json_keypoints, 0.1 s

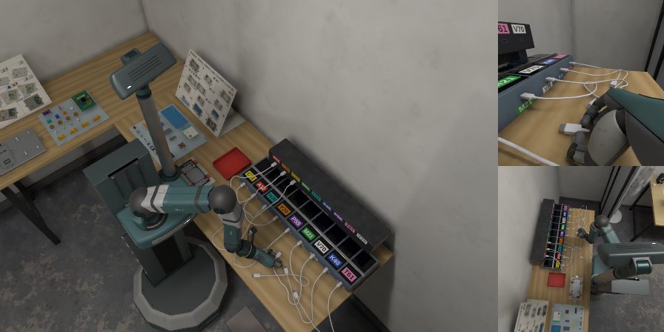R 440 349 -2, 4 67 -74, 100 -5 0, 3, tips 18 35 105, 18 63 106, 7 43 69. Base. Camera 931 -149 1703, -46 34 -82, 63 77 -3
{"arm": {"points": [435.2, 269.3, 87.2, 428.2, 349.9, -2.1, 450.8, 348.7, -2.1], "thumb": [17.9, 35.2, 104.8], "index": [18.0, 62.8, 106.4], "middle": [6.6, 43.0, 68.5]}, "base": [0.0, 0.0, 0.000]}

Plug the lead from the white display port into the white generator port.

{"arm": {"points": [435.3, 269.3, 96.8, 429.5, 350.0, 7.7, 449.5, 349.0, 7.7], "thumb": [18.4, 38.3, 103.8], "index": [18.9, 57.5, 104.4], "middle": [6.6, 43.0, 65.5]}}
